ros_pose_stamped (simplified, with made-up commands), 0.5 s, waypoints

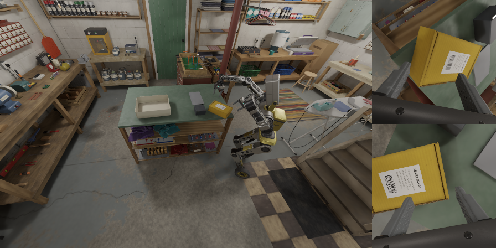R 576 -144 1061, 4 13 -99, 96 -27 0, 68. L 335 -39 1027, 57 -8 -82, 80 -17 58, 75. Base. Camera 463 1242 1925, 23 -66 -72, -93 -36 3
right_pose: {position: {x: 0.5764, y: -0.1443, z: 1.0608}, orientation: {x: -0.796, y: -0.601, z: -0.057, w: 0.040}}
right_gripper: {position: 0.0684}
left_pose: {position: {x: 0.3353, y: -0.0386, z: 1.0273}, orientation: {x: 0.737, y: 0.604, z: 0.206, w: 0.222}}
left_gripper: {position: 0.0752}
base: {forward: 0.0000, left: 0.0000, turn_left: 0.000}

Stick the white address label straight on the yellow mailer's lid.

right_pose: {position: {x: 0.5593, y: -0.1854, z: 1.0896}, orientation: {x: -0.797, y: -0.600, z: -0.057, w: 0.042}}
right_gripper: {position: 0.0796}
left_pose: {position: {x: 0.3180, y: 0.0012, z: 1.0557}, orientation: {x: 0.736, y: 0.605, z: 0.206, w: 0.222}}
left_gripper: {position: 0.0800}
